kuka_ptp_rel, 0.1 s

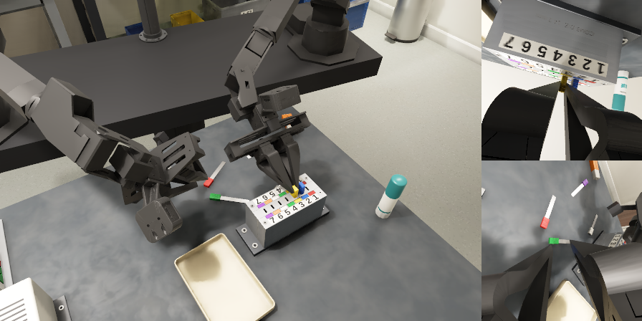R joints 32 44 57 41 70 26, 496 -55 70, -14 63 -76, 16 77 61, 24. L joints 50 45 63 -64 55 92, 578 82 88, 85 13 -51, -16 99 -2, 6. Camera 878 -126 534, -63 25 -74, 37 93 -1

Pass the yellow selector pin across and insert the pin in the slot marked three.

L: PTP_REL {A1 0.23, A2 0.00, A3 0.00, A4 -0.06, A5 -0.26, A6 0.13}
L: GRIP(20.9)
